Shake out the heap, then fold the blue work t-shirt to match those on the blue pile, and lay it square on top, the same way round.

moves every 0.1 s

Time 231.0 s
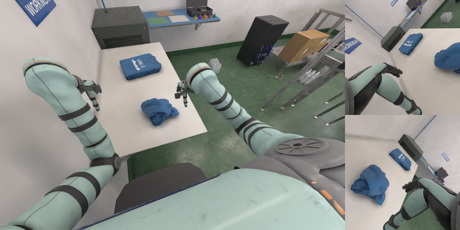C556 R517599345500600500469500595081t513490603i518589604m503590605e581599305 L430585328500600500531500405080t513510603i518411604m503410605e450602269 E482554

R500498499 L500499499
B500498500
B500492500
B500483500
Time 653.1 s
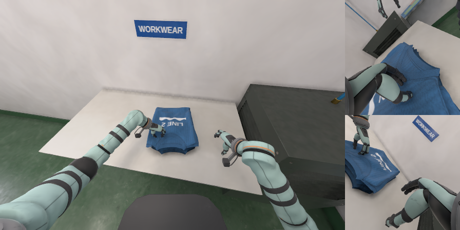C547 R560619316498598517486482597070t513498604i518580605m504580605e602617234 L484649346500600500402500483024t513479604i517442605m503442606e426605281 E500545

hold
L500500499
Lt500501500
L500500499
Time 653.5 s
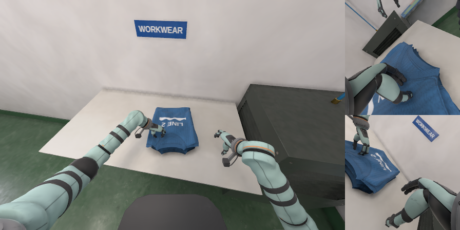C547 R560619316498598517486482597070t513498604i518580605m504580605e602617234 L484650346500600500402500483024t513479604i517442605m503442606e426605281 E500545

L500500499
L499500499
L499501499t500498500i500501500m500504499
Lt500496500i500504500m500506499
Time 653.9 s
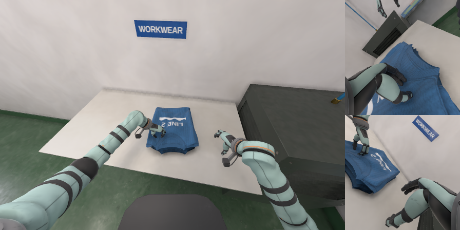C547 R560619316498598517486482597070t513498604i518580605m504580605e602617234 L484651347500600500402500483023t512479604i517443605m503444605e426605281 E500545

Lm500505500
L500501499t500496500i500504500m500505500
Lt500496500i500504500m500505500
Lt501495500i500504500m500505500
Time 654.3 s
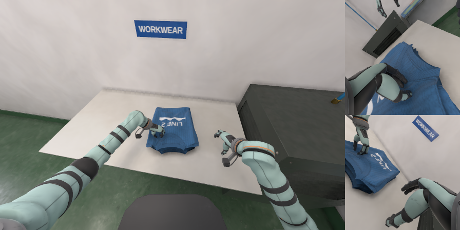C547 R560619316498598518486482597070t513498604i518580605m504580605e602617234 L484651347500600500402500483016t512477605i517447605m503448605e426605281 E500545

L499502499t501495500i500504500m500505500
Lt501494500i500505500m500506500
L500501499t500498500i500505500m500506500
Li500505500m500506499
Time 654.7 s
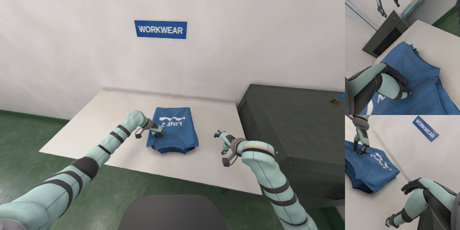C547 R560619316498598518486482597070t513498604i518580605m504580605e602617234 L484651347500600500402500483009t512475605i517453605m503454606e426605282 E500545

Li500505500m501507499
L499502499i500505500m501507499
Li500505499
Li500506498
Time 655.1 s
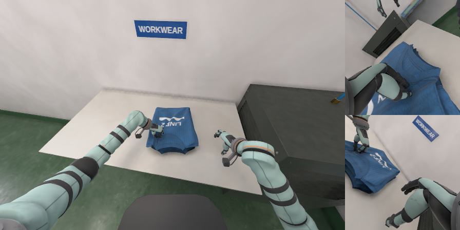C547 R560619316498598518486482597070t513498604i518580605m504580605e602617234 L484651347500600500402500483003t512476605i517459605m504460606e426605282 E500545

Lt501487497i500506498m500503498
Lt503471489i499514493m501508495
Lt506459477i497522486m501513491
Lt507457472i497525483m502515490
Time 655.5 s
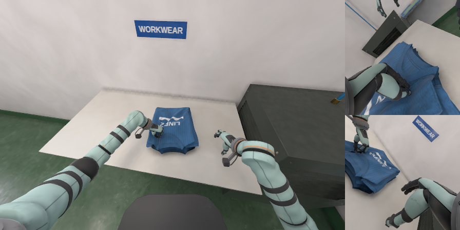C547 R560619316498598518486482597070t513498604i518580605m504580605e602617234 L484651347500600500402500483000t512472605i517462604m503461605e426605282 E500545

Lt507457473
Lm502515491
Lt507457472m502516490
Li496526482
Lt507456472
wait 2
L500498499
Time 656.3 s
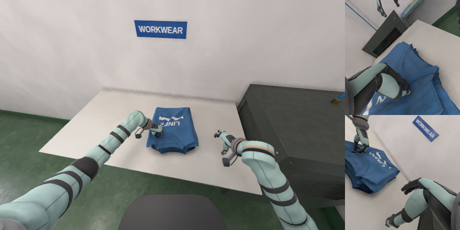C547 R560619316498598517486482597070t513498604i518580605m504580605e602617234 L484651347500600500402500483000t513472605i518462604m503462605e426605281 E500545

L501498499
L502497499t507456472
L503495499
L503496500
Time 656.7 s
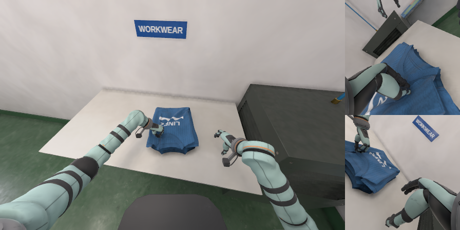C547 R560619316498598517486482597070t513498604i518580605m504580605e602617234 L485650346500600500402500483000t513471605i518462604m503462605e426605281 E500545

L503497500
L504497499
L505497500
L506498501
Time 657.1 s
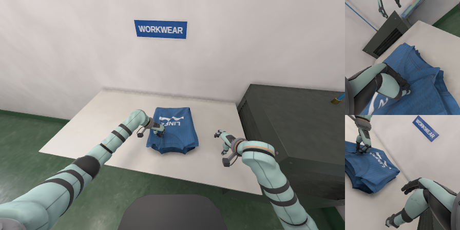C547 R560619316498598517486482597070t513498604i518580605m504580605e602617234 L487649347500600500402500483000t513471605i518461604m503462605e427605282 E500545

L506498501
L505498500
L504498500
hold
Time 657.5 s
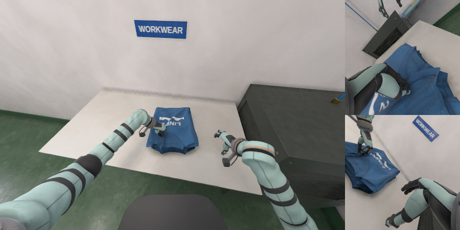C547 R560619316498598517486482597070t513498604i518580605m504580605e602617234 L489649348500600500402500483000t513471605i518462604m503462605e429604283 E500545

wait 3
L500499499
L500500499
L499501498499500500500
L499502498
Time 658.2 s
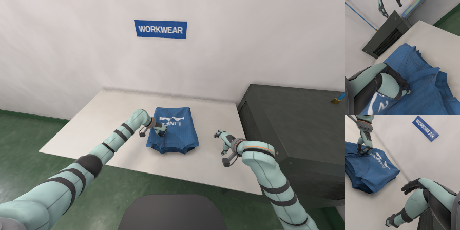C547 R560619316498598517486482597070t513498604i518580605m504580605e602617234 L489650347500600499402500483000t513471605i518462604m503462605e429604283 E500545

L499502498
L499501498
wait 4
Lt506460476i496523485m502512492
Lt503477490i499506496m500499498
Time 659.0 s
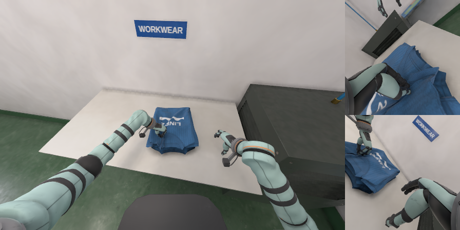C547 R560619316498598517486482597070t513498604i518580605m504580605e602617234 L489650347500600499402500483000t513471605i518461604m503462605e429605283 E500545

Lt501500498i500485501m500487499
Lt500510500i500480501m500483500
Lt500514501i499479500m501482500
Lt500511501i499483499m501484500
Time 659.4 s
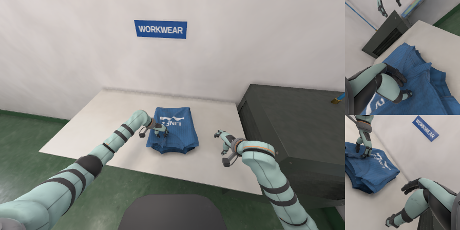C547 R560619316498598517486482597070t513498604i518580605m504580605e602617234 L489650347500600499402500483023t513479604i517443605m503444605e429605283 E500545

Lt500507500i499488499m501488500
Li500492500
Lm500495501
Lt500490499i501502501m500499501
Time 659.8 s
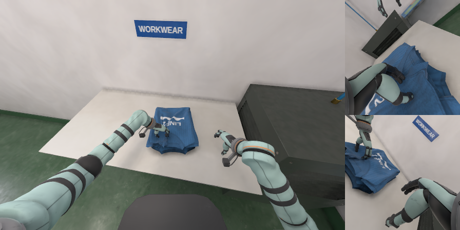C547 R560619316498598517486482597070t513498604i518580605m504580605e602617234 L489650347500600499402500483034t513482604i517434604m504436604e429605283 E500545

Lt502474493i500514498m500507499
Lt504462484i500524494m500513497
Lt505466481i500524492m500513496
Lt502485492i500512496m500508498
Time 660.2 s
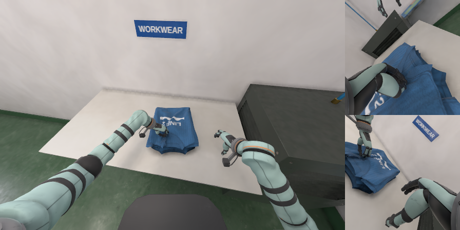C547 R560619316498598517486482597070t513498604i518580605m504580605e602617234 L489650347500600499402500483000t515454596i518450602m504449601e429605283 E500545

Lt500496499i499506499m500502500
Lt498527508i500490504m499491504
hold
Li500492502
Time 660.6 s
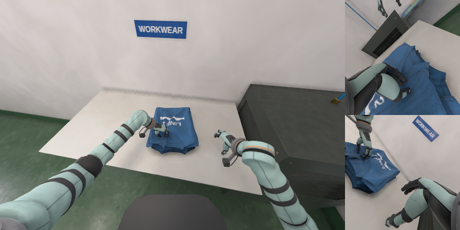C547 R560619316498598517486482597070t513498604i518580605m504580605e602617234 L489650347500600499402500483014t513470602i518444605m503443604e429605283 E500545

L500498499i500495501m500497501
L500493499t500506501i500496500
L499488499
L499483498501500501500t500502500
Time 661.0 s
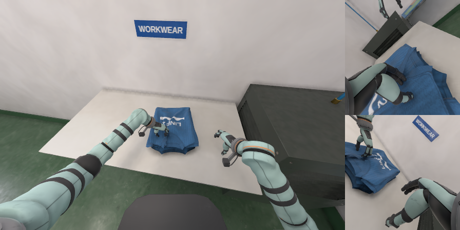C547 R560619316498598517486482597070t513498604i518580605m504580605e602617234 L488648347500600499402500483029t513482604i518440605m503440605e428604283 E500545

L498482497501499500500t500499500i500501500
L495487496501498497500t500499500i500501500
L494493496501498494500
L491495495502497493500
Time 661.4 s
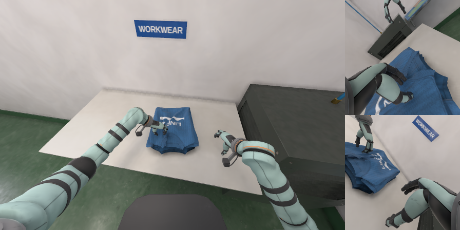C547 R560619316497598517486482597070t513498604i518580605m504580605e602617234 L487643346504600501402504480028t513481604i518440605m503440605e425604281 E500545

L488496494502496493500
L486496493502497492500
L484497492502497492500
L482497491502497492500
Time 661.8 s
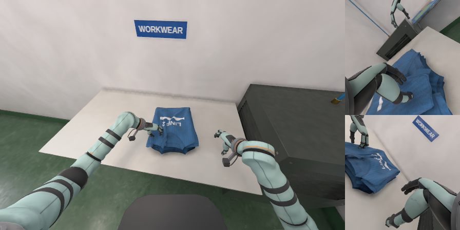C547 R560619316497598517486482597070t513498604i518580605m504580605e602617234 L481641343517598506405518475028t513481604i518440605m503440605e419608274 E500545

L480497490502496492500
L477498489502496493500
L475499488502497493500
L474499487502497492500e489506475
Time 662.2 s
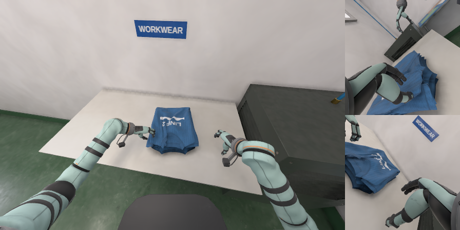C547 R560619316497598517486482597070t513498604i518580605m504580605e602617234 L472641339526596510408528471028t513481604i518440605m503440605e412611263 E500545

L474499488502497493500e490506475
L478499490501498494500
L484499492501498496500
L492499495
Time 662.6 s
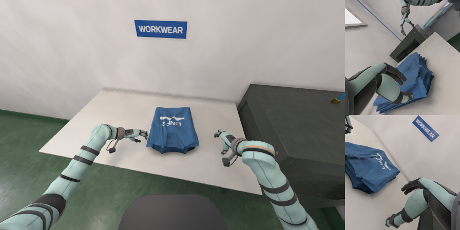C547 R560619316498598517486482597070t513498604i518580605m504580605e602617234 L463641335534593513413537468028t513481604i518440605m503440605e408612255 E500545

L498499498
hold
hold
L498501498501501497500t500504500i500497500m500496500
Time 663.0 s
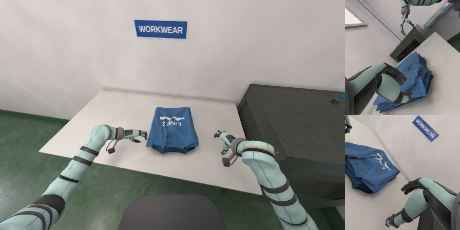C547 R560619316498598517486482597070t513498604i518580605m504580605e602617234 L462641334535593513413537468028t513481604i518440605m503440605e408612254 E500545

L494505498502501493500i500496500
L492510497503501490500i500497500
L492513497504501487500
L493514497505501486500
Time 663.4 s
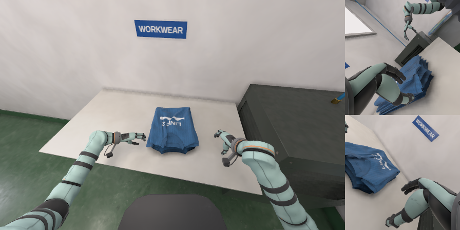C547 R560619316498598517486482597070t513498604i518580605m504580605e602617234 L459646334551584517420554472035t513485604i518437605m503436605e411615251 E500545

L495514497505501486500
L498514498504501487500
L500513499504501488500
L503513499504500490500
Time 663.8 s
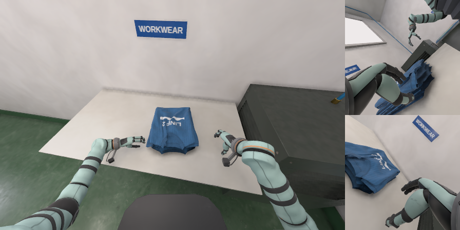C547 R560619316498598517486482597070t513498604i518580605m504580605e602617234 L459651333565573521431569477036t513485604i518437605m503436605e417618252 E500545

L507513499503500492500
L507510499502500494500
L506506499501500495500
L504502500
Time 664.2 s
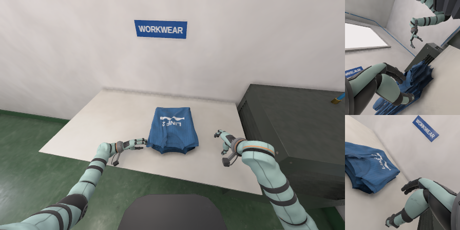C547 R560619316498598517486482597070t513498604i518580605m504580605e602617234 L462656334573564523439577480036t513485604i518437605m503436605e422619255 E500545

hold
hold
hold
L501498499
L503498500
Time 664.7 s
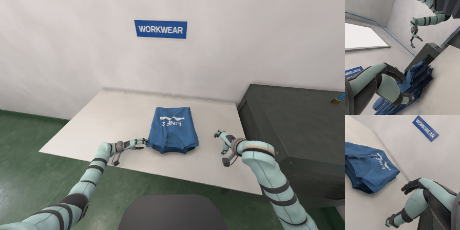C547 R560619316498598517486482597070t513498604i518580605m504580605e602617234 L462656334573564523439577480036t513485604i518437605m503436605e423619256 E500545

L506499502
L509499503501500501500
L509498503
L508497502
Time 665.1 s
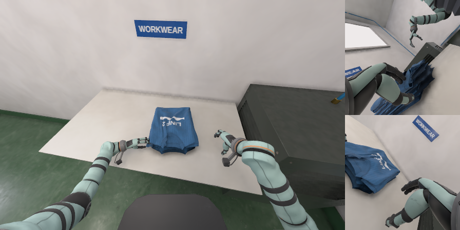C547 R560619316498598517486482597070t513498604i518580605m504580605e602617234 L466656335573565524439576480036t513485604i518437605m503436605e424619257 E500545

L507498502
L505499501
hold
L501498500
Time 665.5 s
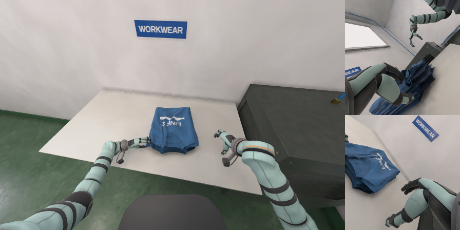C547 R560619316498598517486482597070t513498604i518580605m504580605e602617234 L468656336573565524439576480035t513485604i518437605m503436605e425619257 E500545

hold
hold
Lt500496500i500502500m500503500
Lt500494500i500505500m500505500
Lm500505500
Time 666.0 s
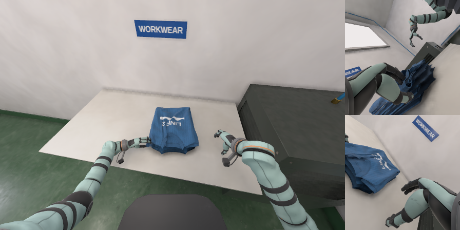C547 R560619316498598517486482597070t513498604i518580605m504580605e602617234 L468656336573564524439576480029t513481604i518439605m503439605e425619258 E500545

Lt500495500i500505500m500505500
Lt500496500i500505500m500506500
Lt500496500i500505500
Lt500496500i500506500m500507499
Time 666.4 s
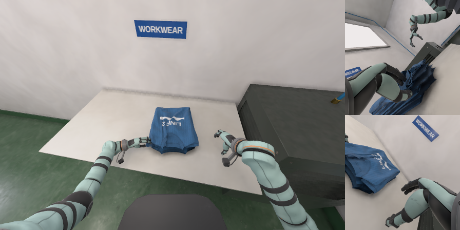C547 R560619316498598518486482597070t513498604i518580605m504580605e602617234 L468656336573564524439577480022t513476604i518442606m503442606e425619258 E500545

Li500507500m500502499
Lt500496500i500508499
Lt500496500i500504499
Lt500496500
Lt500496500
Lt500496500
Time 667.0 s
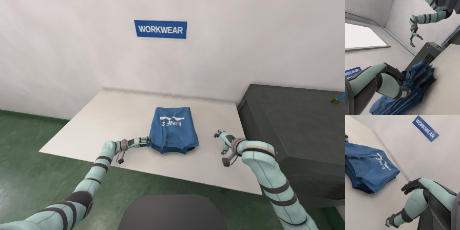C547 R560619316498598517486482597070t513498604i518580605m504580605e602617234 L468656336573564524439577480015t513470605i518442606m503442606e425619258 E500545

Lt500496500
Lt500495500
Lt500495500
Lt500495500
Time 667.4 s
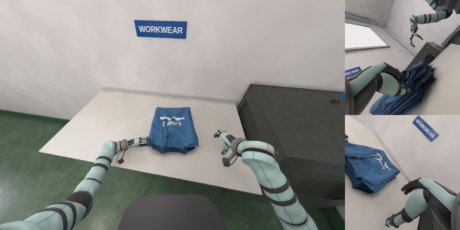C547 R560619316498598518486482597070t513498604i518580605m504580605e602617234 L468656336573564524439577480012t513466605i518442606m503442606e425619258 E500545

Lt500494499
Lt500493499
Lt502483493i499515496m500507498
Lt505470482i498525490m501513495
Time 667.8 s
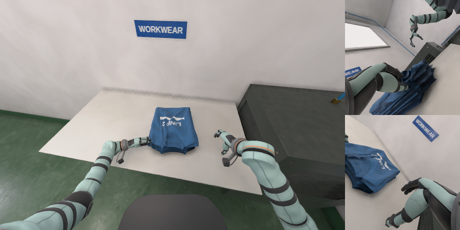C547 R560619316498598518486482597070t513498604i518580605m504580605e602617234 L468656336573564524439577480003t512459604i518443606m503442606e425619258 E500545

Lt507460471i498534483m501519492
Lt507462473
Li502532485m500517493
hold
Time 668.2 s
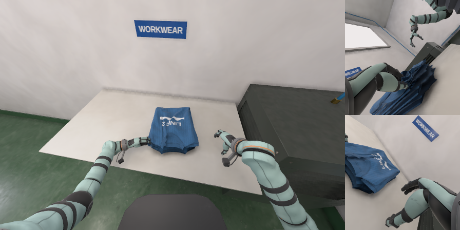C547 R560619316498598518486482597070t513498604i518580605m504580605e602617234 L468656337573564524439577480000t512457603i517445606m504445605e425619258 E500545

Lt507463472
hold
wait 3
L500500498
L501498498
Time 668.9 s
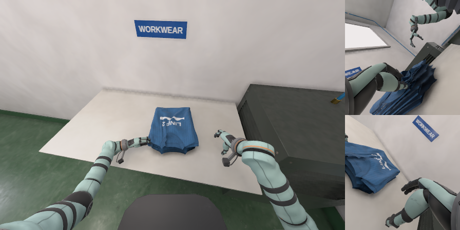C547 R560619316498598518486482597070t513498604i518580605m504580605e602617234 L468655336573564524439577480000t512458604i517445606m503446605e425619257 E500545

L502496499
L503494499t507462472
L504494498
L504495498
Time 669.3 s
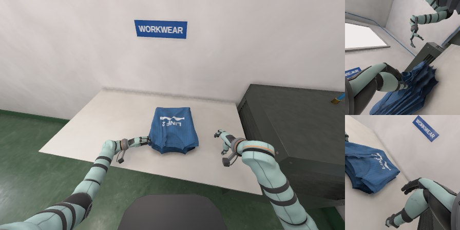C547 R560619316498598517486482597070t513498604i518580605m504580605e602617234 L469654336573565524439576480000t513458604i517445606m503447604e425619256 E500545

L504497499i499532484
L505497500
L506497500
L506498499
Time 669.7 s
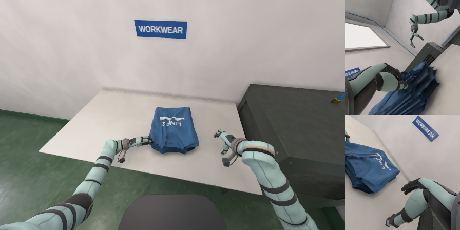C547 R560619316498598517486482597070t513498604i518580605m504580605e602617234 L471653336573565524439576480000t514458604i518445606m503448604e426620256 E500545

L506498499m501513494
L506498499t506461472
L507498500
L507498500
